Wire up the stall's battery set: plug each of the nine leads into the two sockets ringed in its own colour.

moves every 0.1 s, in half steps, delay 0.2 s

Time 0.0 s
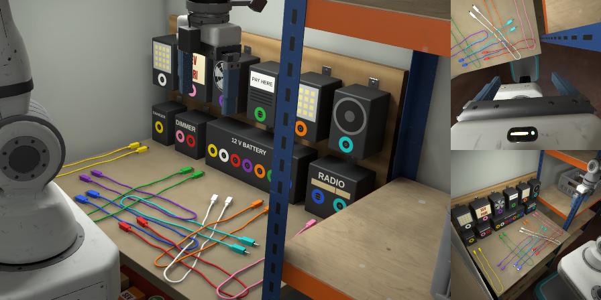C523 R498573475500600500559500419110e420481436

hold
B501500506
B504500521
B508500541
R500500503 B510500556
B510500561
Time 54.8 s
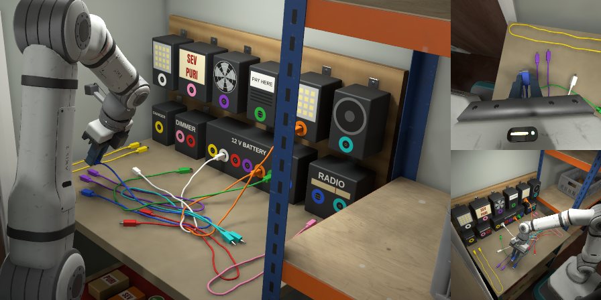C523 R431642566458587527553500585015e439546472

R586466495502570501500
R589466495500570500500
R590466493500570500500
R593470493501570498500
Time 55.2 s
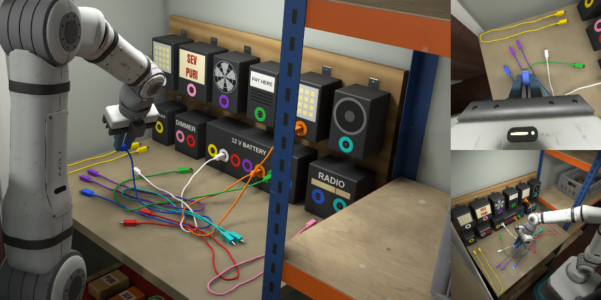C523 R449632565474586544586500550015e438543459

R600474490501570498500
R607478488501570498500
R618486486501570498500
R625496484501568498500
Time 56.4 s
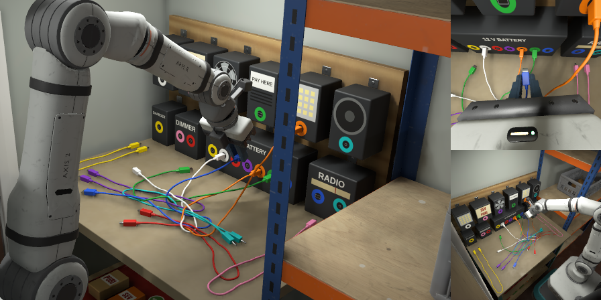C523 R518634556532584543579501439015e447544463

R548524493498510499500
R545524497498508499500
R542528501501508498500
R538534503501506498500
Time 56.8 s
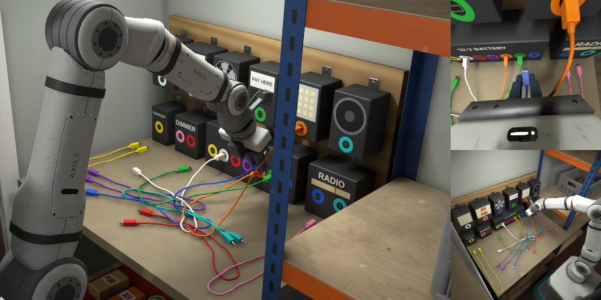C523 R529639555536584541574500433015e453546468

R532538507500504500500
R529540512500504500500
R522540514
R516536515
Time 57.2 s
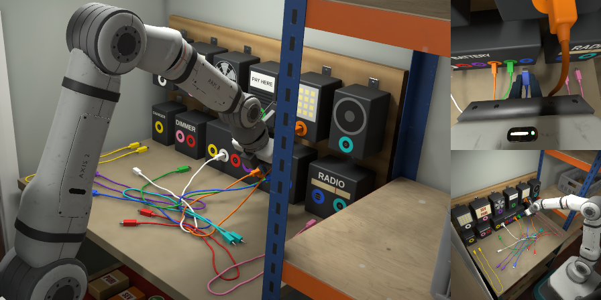C523 R537646556538584539571501430015e459549473

R508522509
R503508502
hold
R500500500
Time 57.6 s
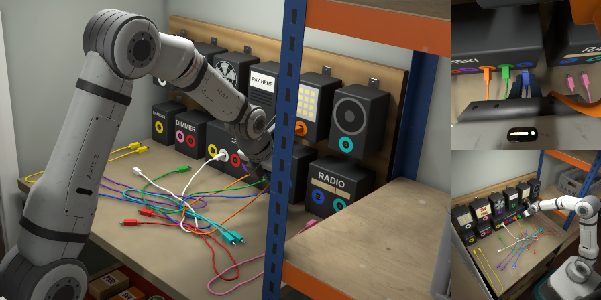C523 R540652558539583539571500429015e464552478

hold
R505498504
R508498509
R512498511
R512500511
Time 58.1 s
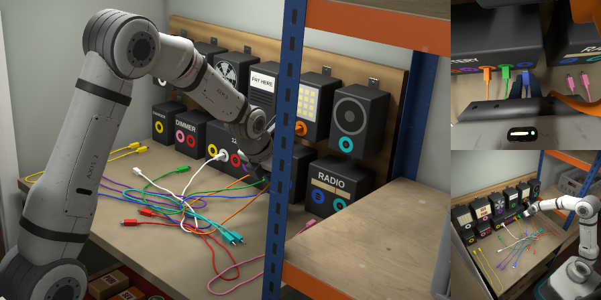C523 R540652558539583539571500429015e464552478

R512500511
R513498512
R516498515
R518498519
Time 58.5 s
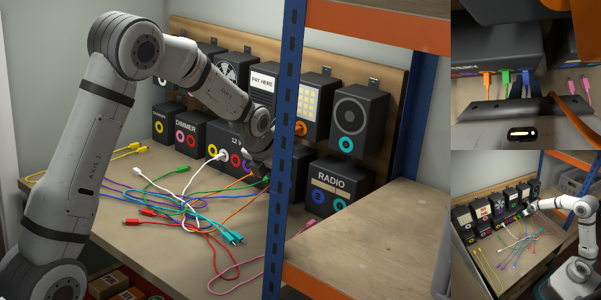C523 R542652560538584539571500429015e466553480

hold
R518498516
R512498511
hold
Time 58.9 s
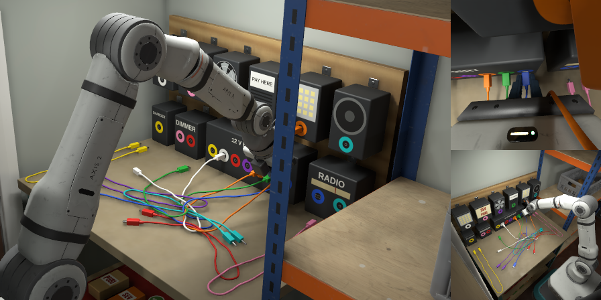C523 R543652561537585538571500429015e467554481

R510498510
R505498504
R500498500502500497514
R498498499
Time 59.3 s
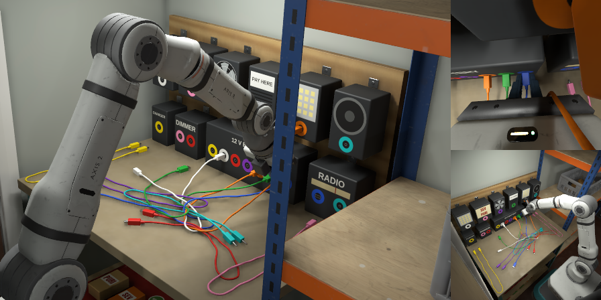C523 R543652561537585538571500429015e467554481

hold
R498500499
R498496496
R490476487
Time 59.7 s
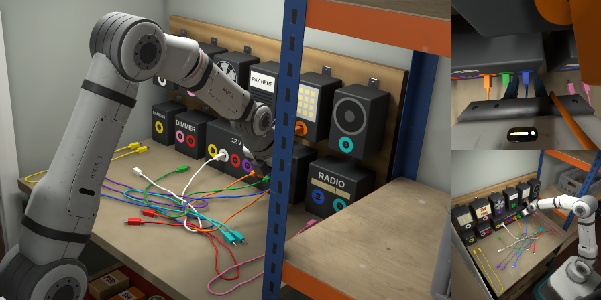C523 R543652561538584539571500429029e466553480

R478456476
R467452467
R463462467500496500500
R459472474500488500500
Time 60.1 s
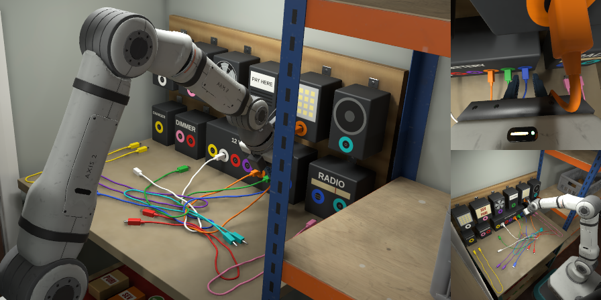C523 R540646558539584539571500429029e463551477

R458476483500480500500
R453478492500472500500
R451478498499466502500
R450478503499462502500
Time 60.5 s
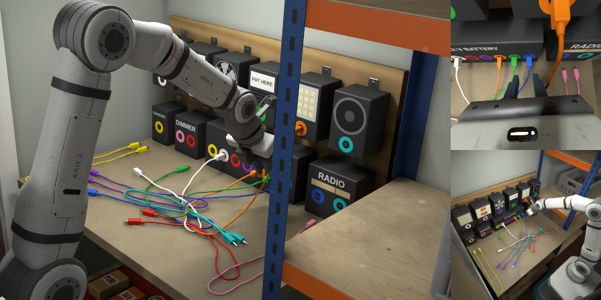C523 R531640553535584542577500437029e456547469

R448478506499460502500
R447480507499458502500
R447478507500458500500
R448478509500456500500
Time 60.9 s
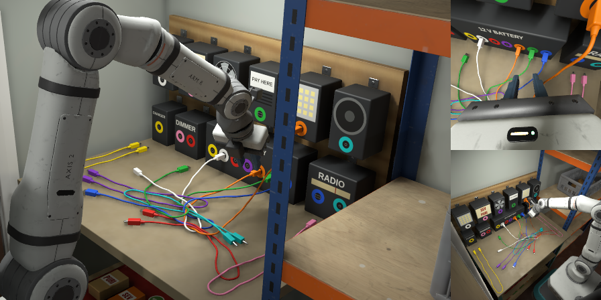C523 R521636554522584549591500459029e451545464

R447478507499456502500
R447478507499456502500
R447480507499454502500
R442480507500452500500
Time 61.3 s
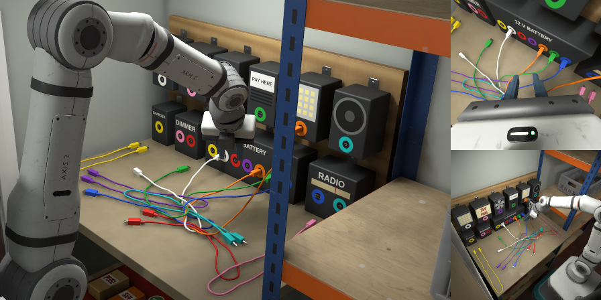C523 R510631555506584553599500489029e449544462

R437480507500448500500
R421478508500442500500
R407480510499434502500
R394486510497432500500
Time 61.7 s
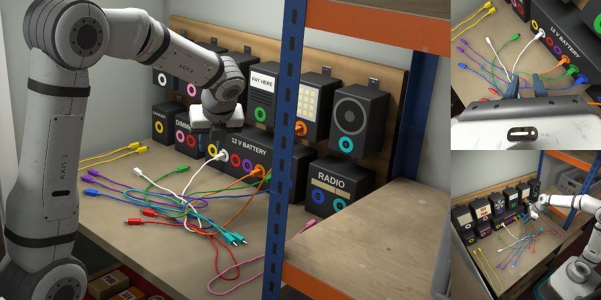C523 R497627556487585552597500524029e447544461

R384496510498432499500
R374510510498434499500
R370522512498440499500
R372538514497452500500
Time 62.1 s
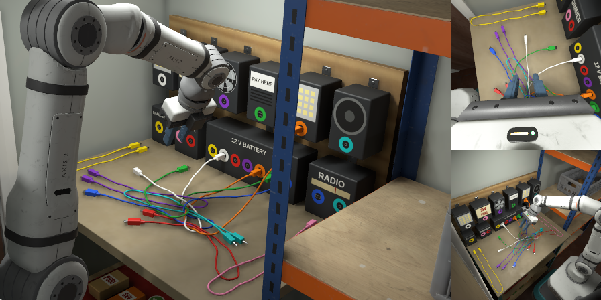C523 R475625559466586539575499566029e446544463

R372548514499462502500
R376556514500468500500
R382560514501472498500
R404574510498478499500
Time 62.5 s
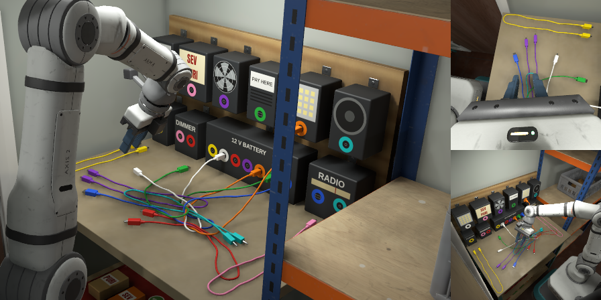C523 R448633561456586525549500587029e443545467

R428582509500484500500
R458578506500492500500
R482564501
R497536500500500500500
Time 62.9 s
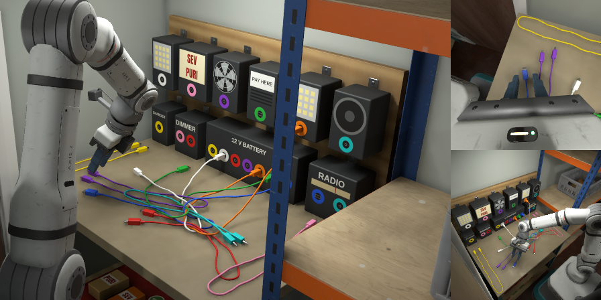C523 R430648564453587518535500594029e441547475

hold
R500500500
hold
R500502500
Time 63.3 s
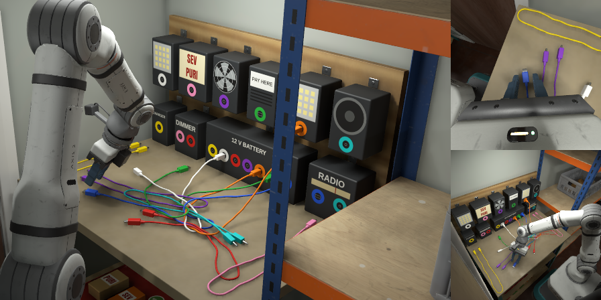C523 R429655564453587517535500594029e441548480

R497514500500498500500
R492526501500496500500
R493532502
R494530501500498500500
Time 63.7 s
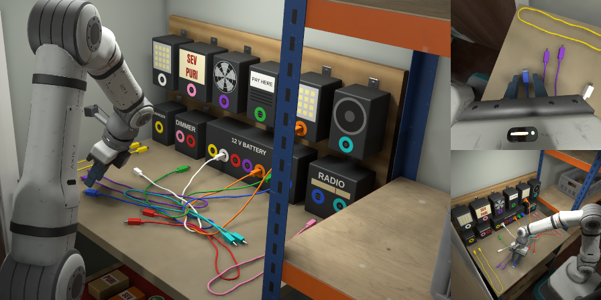C523 R429657564453587517534500594029e441548481

R498526499
R500522500
hold
hold
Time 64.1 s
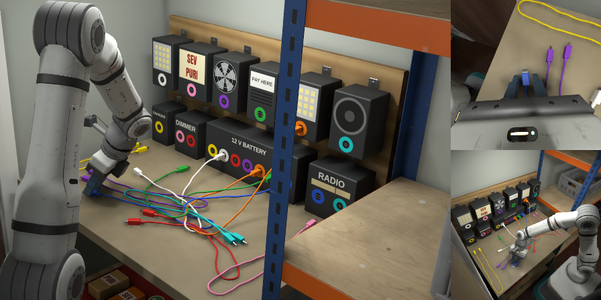C523 R428663564453587516533500595029e442550485

hold
R498502499500500500471
hold
hold
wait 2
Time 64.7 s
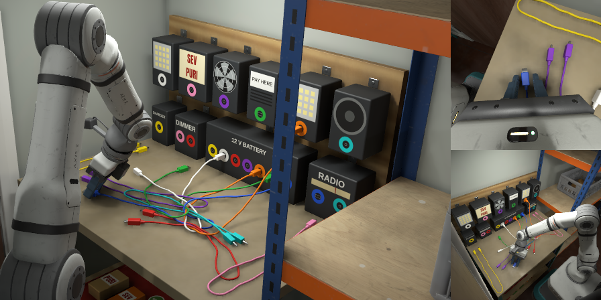C523 R428664564453587517533500594025e442551486

hold
R500494500
R500482500
R500464500
R500450500
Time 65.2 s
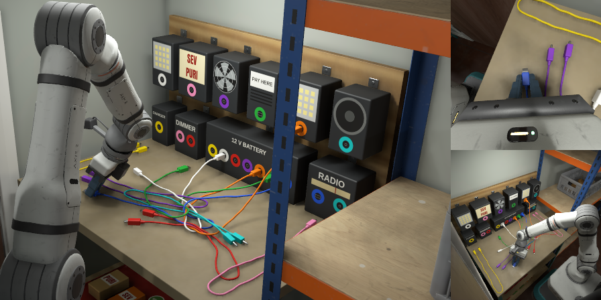C523 R428663564453587516533500594015e442551486

R500452500
R500464500
R500482500
hold
